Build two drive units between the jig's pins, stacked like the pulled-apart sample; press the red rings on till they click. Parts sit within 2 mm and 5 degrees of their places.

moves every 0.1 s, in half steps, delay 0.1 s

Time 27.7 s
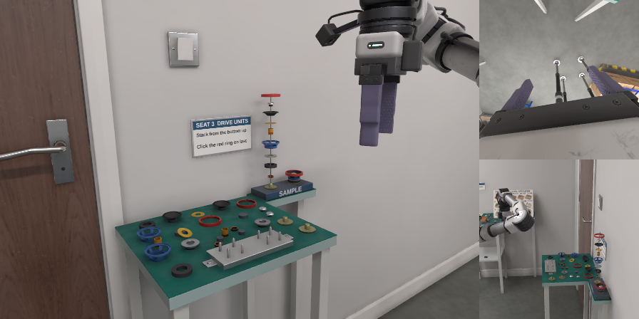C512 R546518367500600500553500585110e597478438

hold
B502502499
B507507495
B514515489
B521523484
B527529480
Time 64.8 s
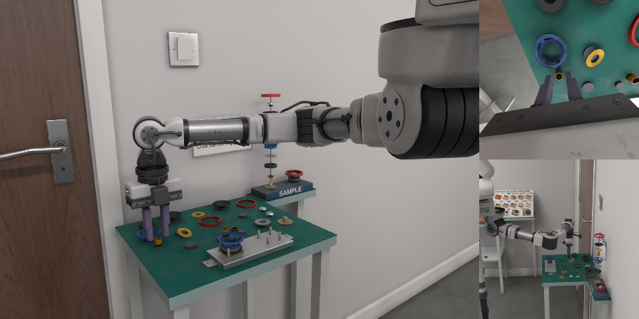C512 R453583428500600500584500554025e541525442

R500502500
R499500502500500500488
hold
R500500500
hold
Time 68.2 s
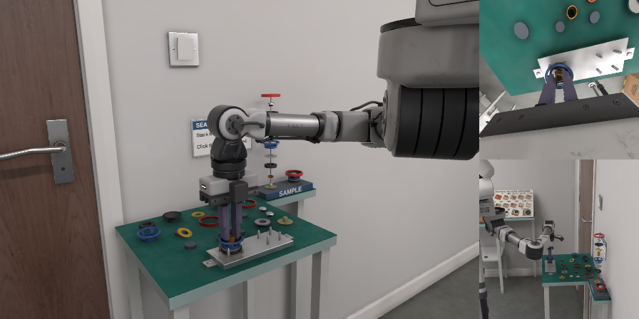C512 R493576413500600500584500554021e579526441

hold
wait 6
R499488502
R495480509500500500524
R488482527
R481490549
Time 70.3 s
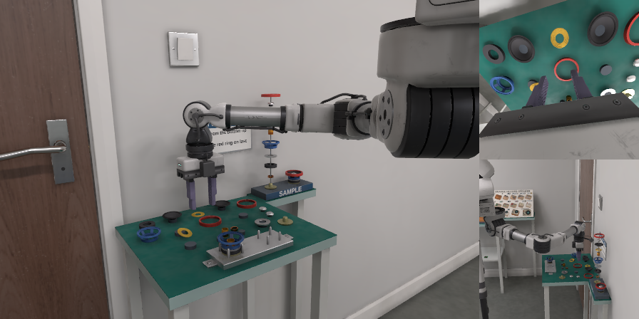C512 R474577461500600499584501554045e564521444

R474516566
R482510542
R491506520
hold
hold
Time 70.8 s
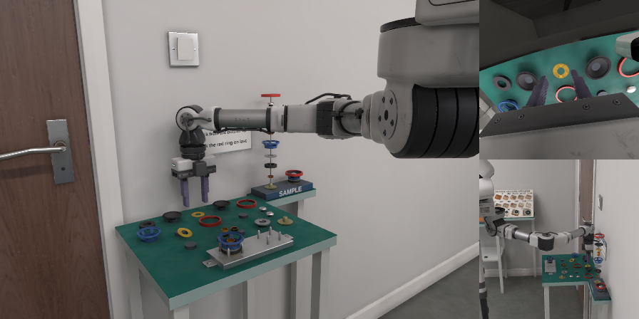C512 R469580473500600500584500554045e554521444

hold
hold
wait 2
R503512499
R507526499
R507534499
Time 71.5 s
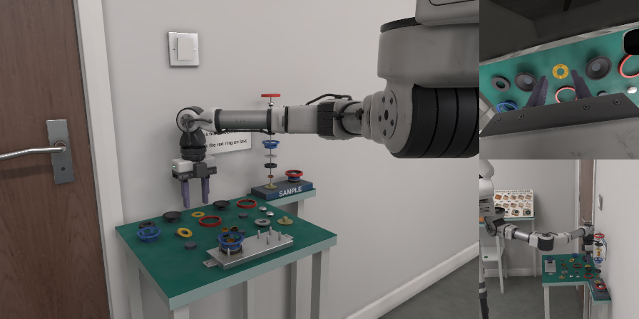C512 R470581473500600500584500554045e555521444

R503532499e502524496
R500524500
R500516500
hold
hold
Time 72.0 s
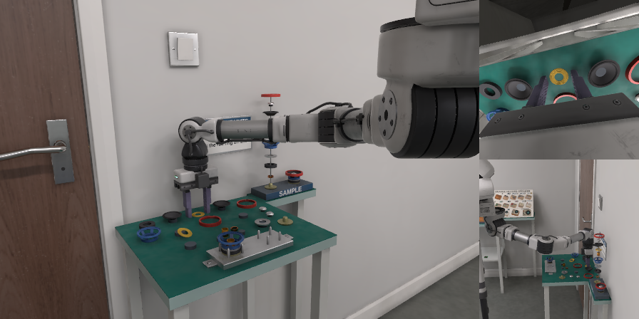C512 R470587473500600500584500554045e555526444

hold
R500502500500500500488
hold
hold
hold
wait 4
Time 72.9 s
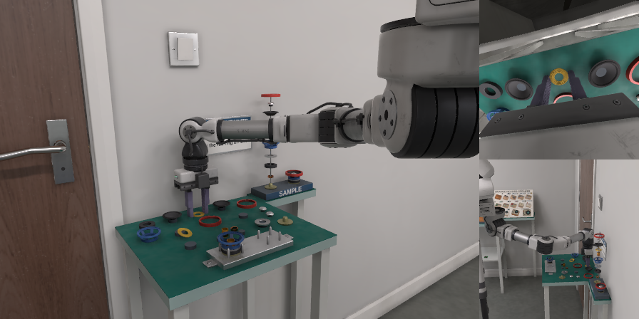C512 R470588473499600500584500554035e556526444

R501492498
R503478495
R508452481
R513434464
R521426443
R528430426498500499500
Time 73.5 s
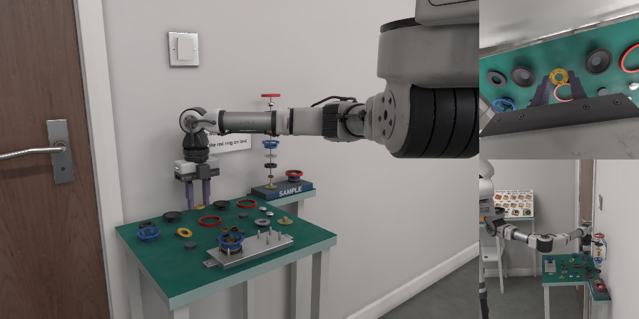C512 R472579469500600501584500554035e559521444

R534448416
R534470411
R534490411e537508495
R533502413e535518494
R533512413
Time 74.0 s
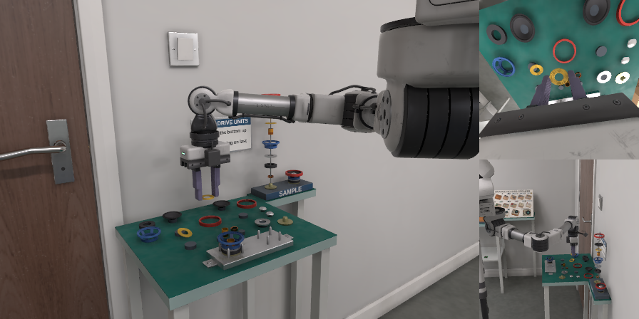C512 R480567448500600501584500554035e569518444

R534518411
R534522411
R533524413
R530522418
R528518426497500501500
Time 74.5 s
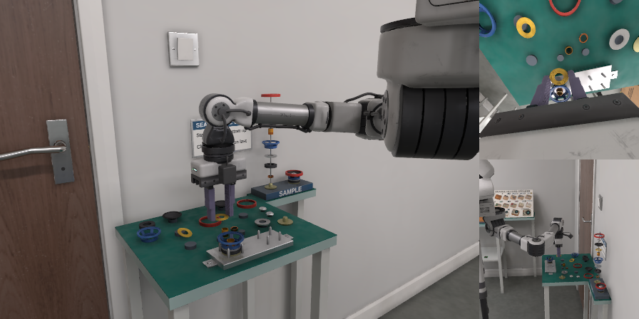C512 R489572425500600501584500554035e577522442

R521514448e512518495
R512508468e502514496
R506504485
hold
hold
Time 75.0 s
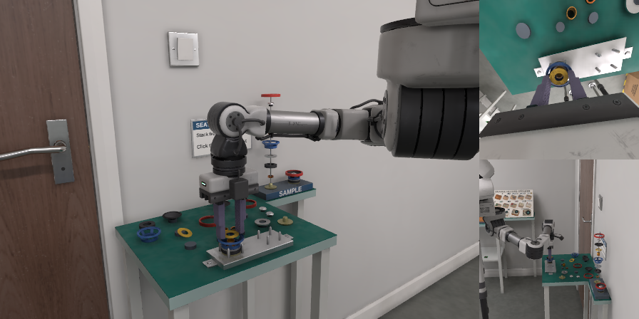C512 R493575413499600500584500554035e579525441

R500500500
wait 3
R500504500
R500508500
hold
hold
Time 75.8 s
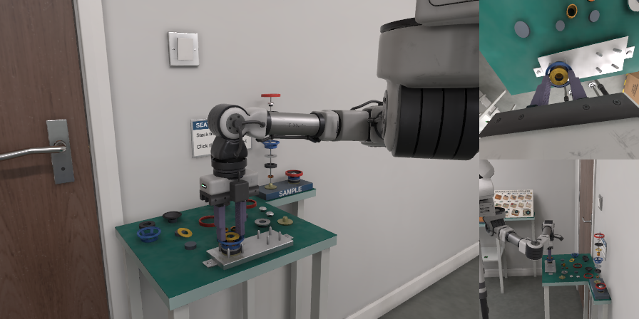C512 R494576413500600500584500554035e579525441

hold
hold
hold
R500500500500500500506
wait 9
R498490504
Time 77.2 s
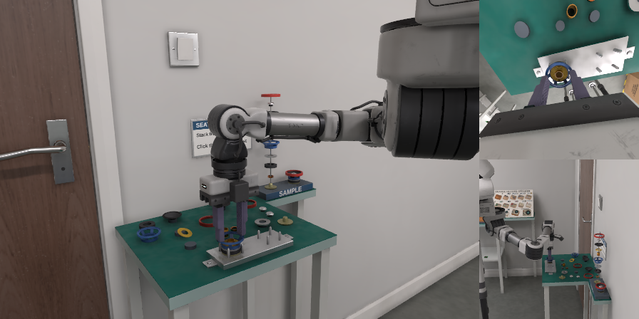C512 R494576413500600500584500554041e579525441

R494480508500500500519
R482482522
R468490539
R454496561
R444498575e460496508
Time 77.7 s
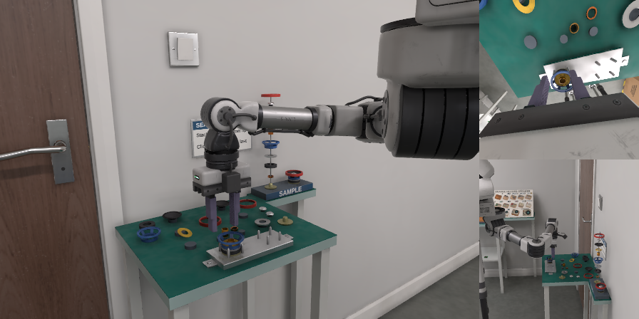C512 R489573419500600500584500554046e576523442

R439500581e451498508
R437504580
R436508582
R436512582503500499500
R436516582
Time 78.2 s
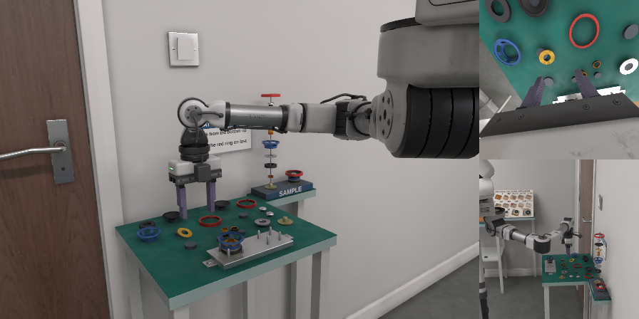C512 R473573440500600499584500554060e564521444

R436520582
R440522579
R445520573
R457516554e454508493
R473510533
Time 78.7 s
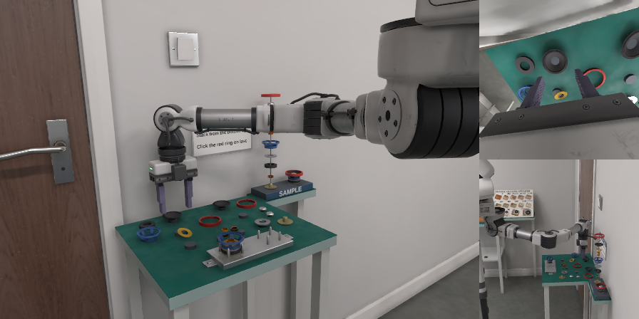C512 R457578459501600499584500554060e547520444

R487506516502500501500
R496500507
hold
hold
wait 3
R500514500
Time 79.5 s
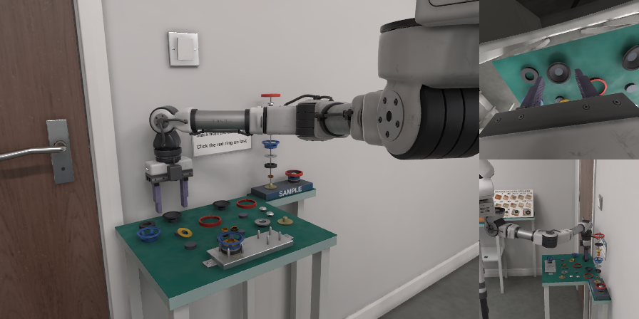C512 R455579463500600500584500554060e542521443

R499524497
R499526497
R500516500
R500508500
R500502500
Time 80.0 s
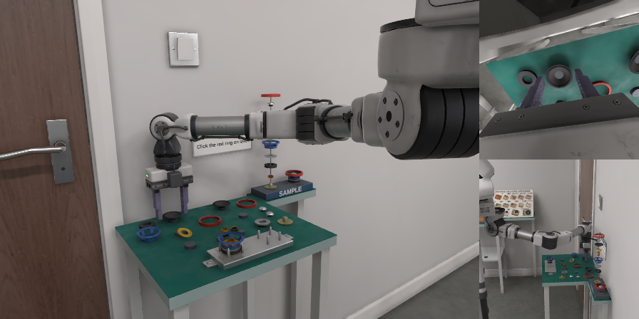C512 R455584462500600500584500554060e542523443

hold
R500500500500500500488
hold
hold
hold
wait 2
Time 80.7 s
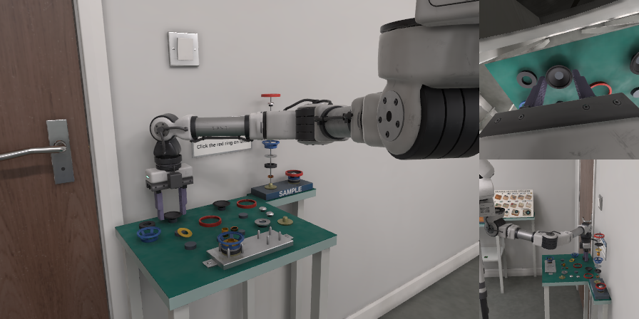C512 R455584462500600500584500554050e542524443

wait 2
R501484498
R506468492
R520450475
R538444454
R554458433
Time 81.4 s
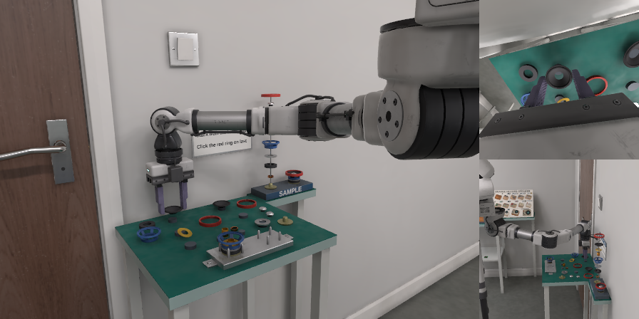C512 R456578460500600500584500554050e545521444

R563480420
R567496413e566516499
R568500411
R569500412
R569502412
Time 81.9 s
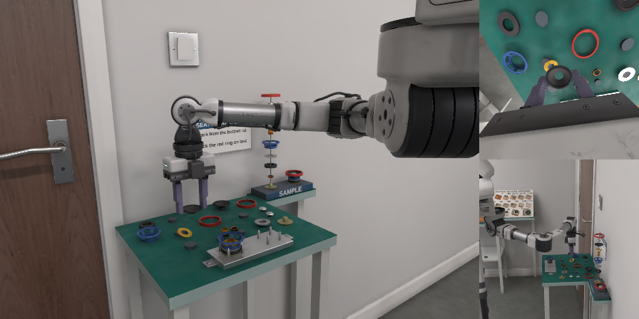C512 R472572440500600501584500554050e562521444

R569502412
R567502413496500500500
R558502425e540514489
R546504439498500499500e532516492
R530512461
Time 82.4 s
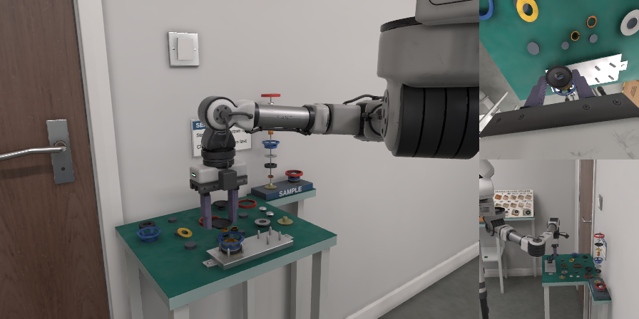C512 R489572418499600500584500554050e576523442

R515518481
hold
R501506498
hold
hold
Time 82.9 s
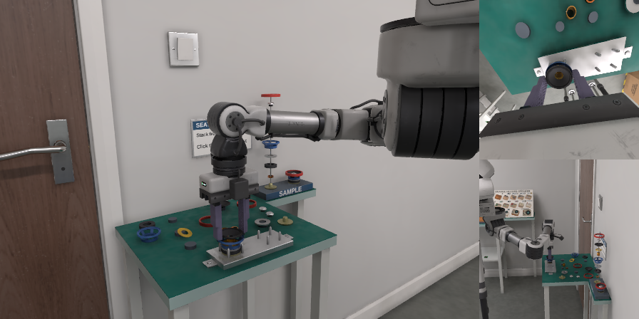C512 R494575413500600500584500554050e579525441

hold
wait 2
R500504500
R499506502
hold
R500502500
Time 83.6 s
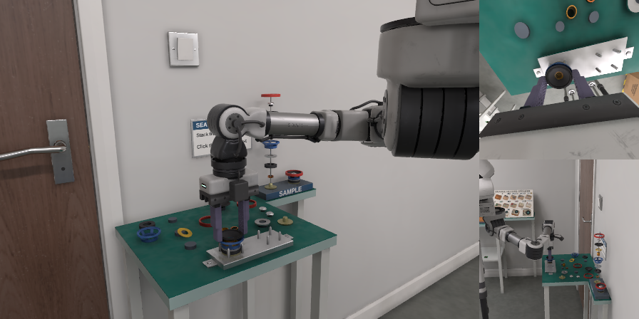C512 R493576413500600500584500554050e579525441

hold
hold
hold
hold
hold
hold
hold
hold
hold
hold
R500500500500500500506
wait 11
R501488503
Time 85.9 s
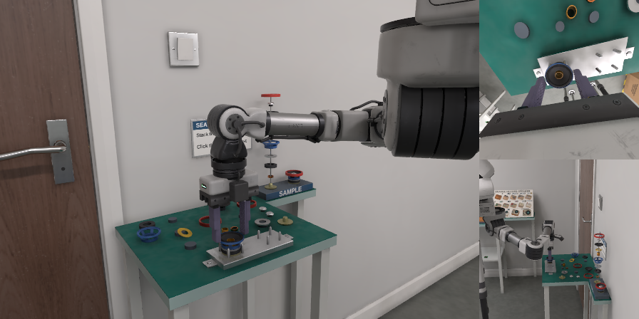C512 R493576413500600500584500554056e579525441

R502478508500500500474
R509480530
R518492555
R527498580
R532500594e550498483
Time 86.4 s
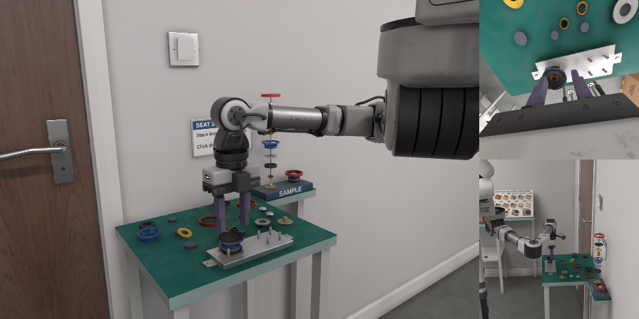C512 R495573419500600500584500554039e582523441

R532500601e545502483
R534502602
R534508602
R534514602
R534518602
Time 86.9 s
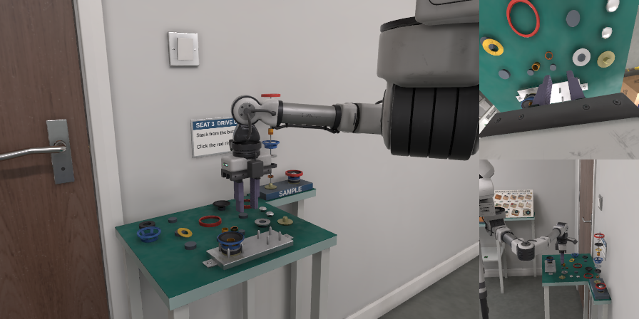C512 R504573445500600499584501554030e593522437

R534522602
R533522599e504508497
R531520591e495508502
R522516569e495506502
R513510543503500499500
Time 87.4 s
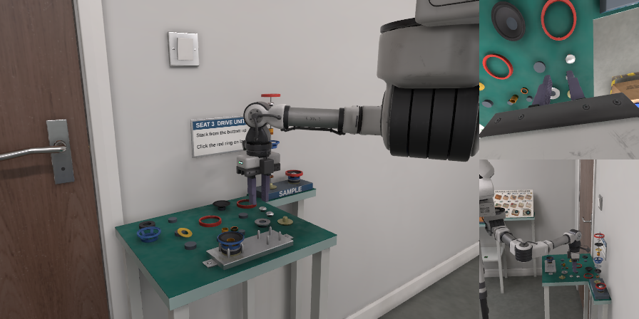C512 R513578471500600499584501554030e595523436

R506504519
hold
R502500501
hold
R500500500
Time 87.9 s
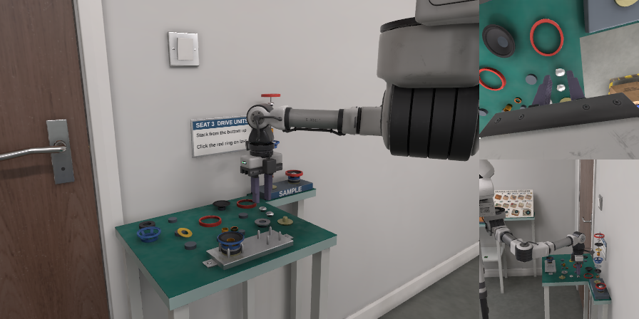C512 R515580477500600500584500554030e595523436

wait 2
R502510501
R504522502
R504528500
R501526498
R500518500
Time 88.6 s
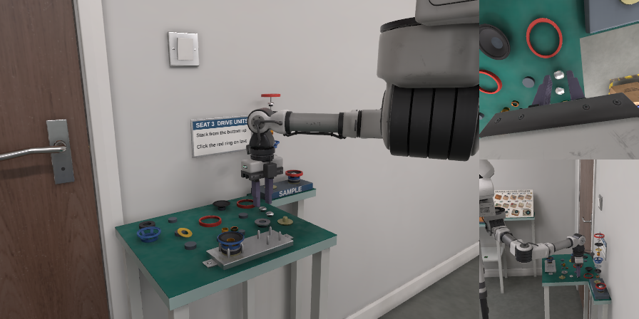C512 R515583477500600500584500554030e595524436

R500512500
R500506500
R500502500
hold
R500500500500500500488
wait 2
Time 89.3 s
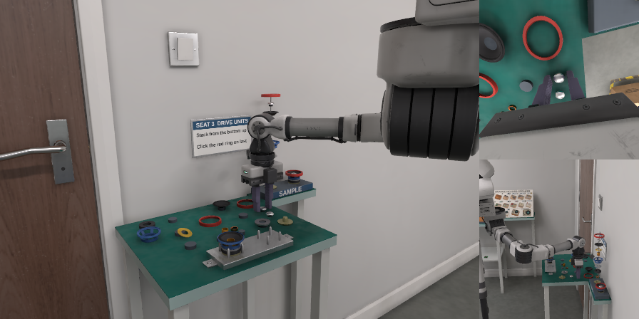C512 R515586477500600500584500554030e595526435

hold
hold
hold
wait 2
R499486497
R498470492
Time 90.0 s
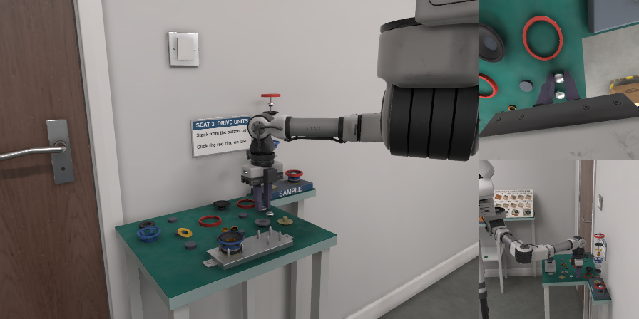C512 R515586477500600500584500554020e595526435

R491448475
R482436452
R475446428
R470466412e500498500
R468484403
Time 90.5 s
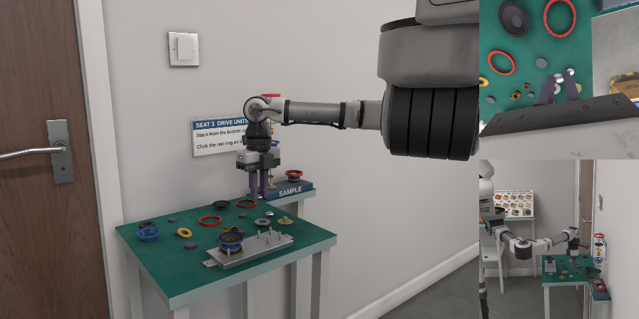C512 R511573465500600501584500554020e596520436

R466496402
R466502402497500501500
R466502402
R467500401
R467500401
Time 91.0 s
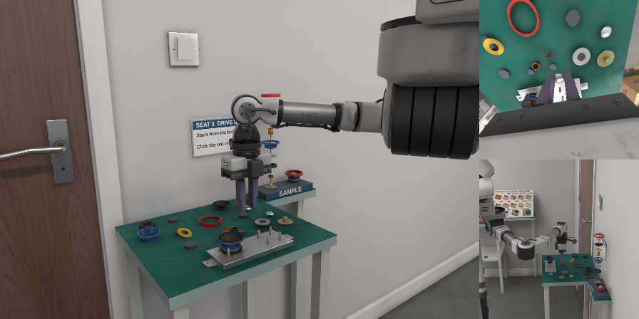C512 R502572439500600500584500554020e593521437

R466500402e458512516
R468500406e449512516
R473500422e452510513
R479504441
R488514467
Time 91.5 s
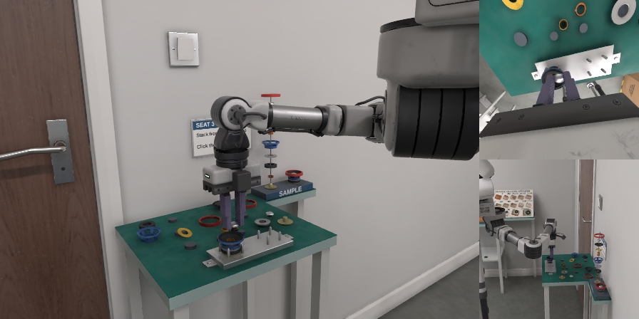C512 R495572416500600500584500554020e581523441

R495520484
hold
hold
R499500502
hold
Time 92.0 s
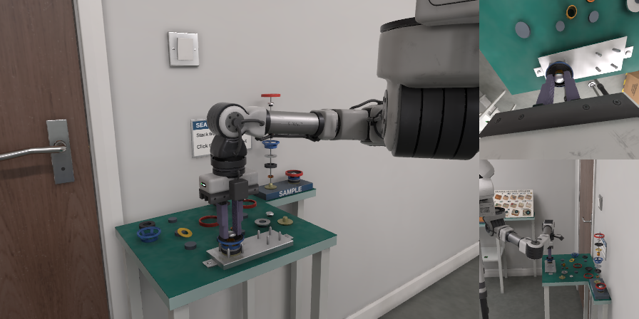C512 R493575413500600500584500554020e578525441

R500502500
hold
hold
hold
R500504500
R500508500500500500506
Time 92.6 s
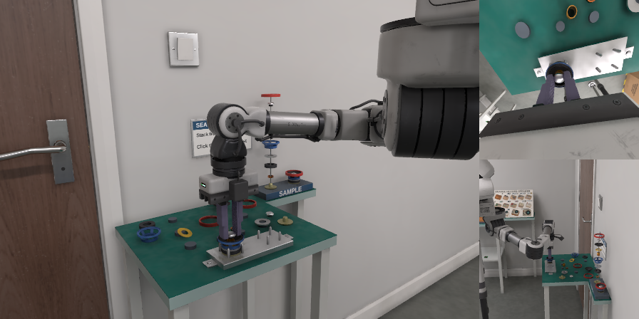C512 R493575413500600500584500554020e578525441

hold
hold
hold
hold
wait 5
R499488502
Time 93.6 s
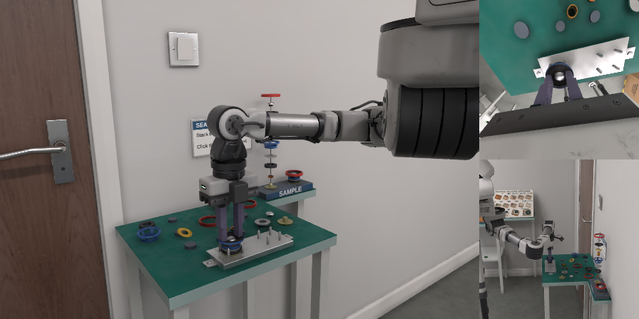C512 R493576413500600500584500554026e578525441

R497478510500500500540
R490480536500500500540
R481490560500500500540
R472498587500500500540
R469502601500500500528e486494504
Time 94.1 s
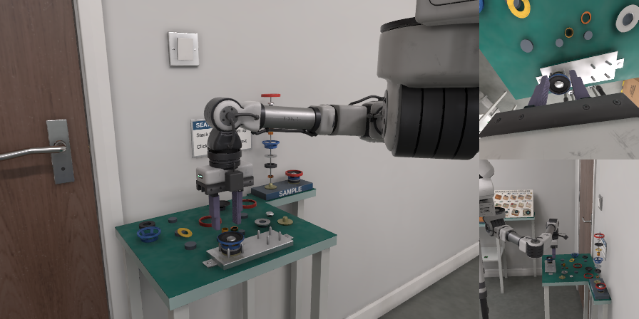C512 R491573422500600500584500554048e578523442

R467508609e482504504
R467516609
R469526606
R470532599
R477526576
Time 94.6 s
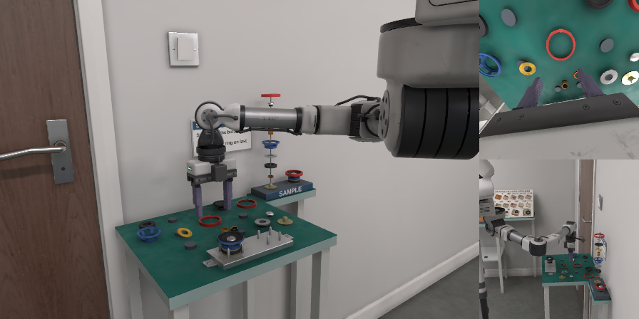C512 R482577450500600499584501554068e572522443

R484518551
R491508525
hold
R500500500503500499500
hold
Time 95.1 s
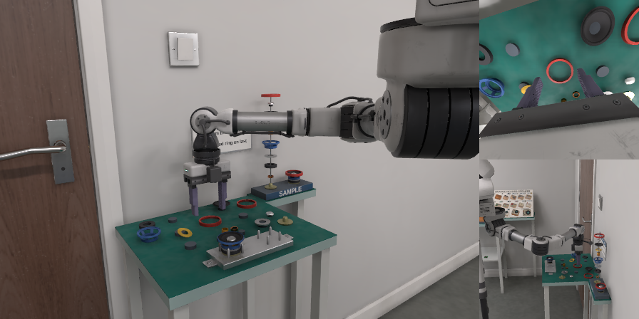C512 R479580459500600499584501554068e568523444

hold
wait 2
R502512501
R504524500
R503530499
R501528498
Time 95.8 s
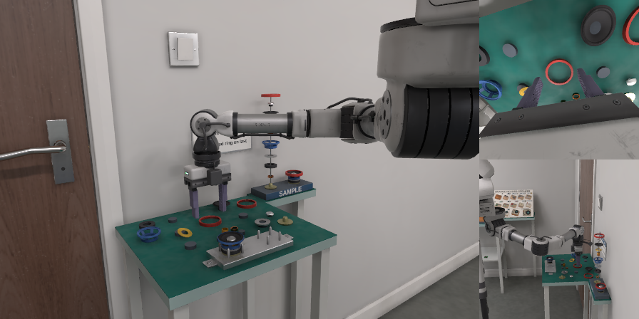C512 R480582459500600500584500554068e568524443

R500520500
R502514501
hold
R500502500
R500500500500500500488
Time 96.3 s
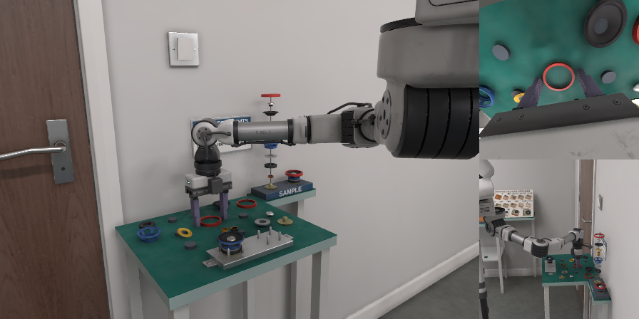C512 R480587459500600500584500554068e568526443

hold
R500500500
hold
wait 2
R501488498500500500497
R501472494
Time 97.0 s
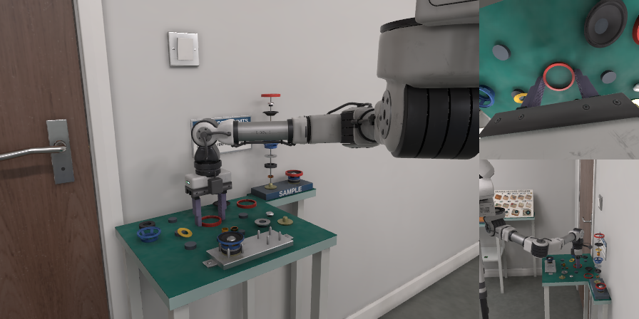C512 R480587459500600500584500554059e568526443

R507450479e511484501
R513434459e518480500
R519434435
R524446417
R528472409
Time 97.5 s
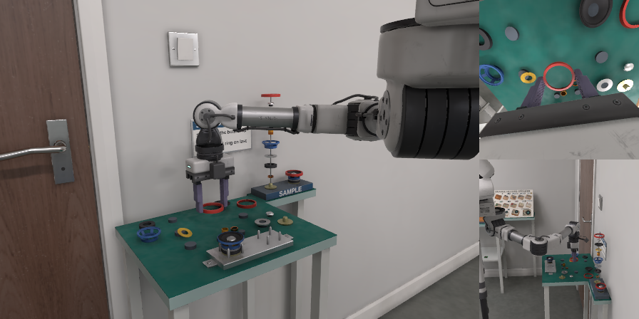C512 R482574451500600500584500554058e572521443

R529492407
R528506406497500501500
R528512406e517520493
R526516412
R524518420
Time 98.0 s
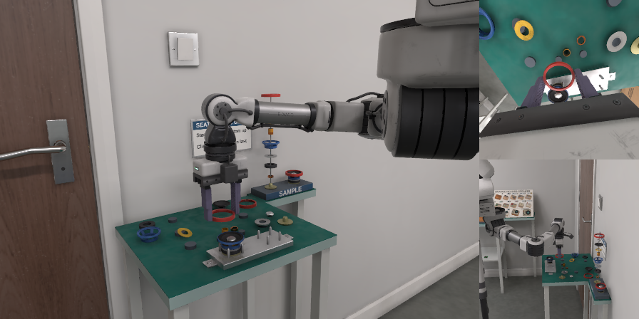C512 R490572426500600500584500554058e578522442

R518514441
R511508463
R505504482
hold
hold
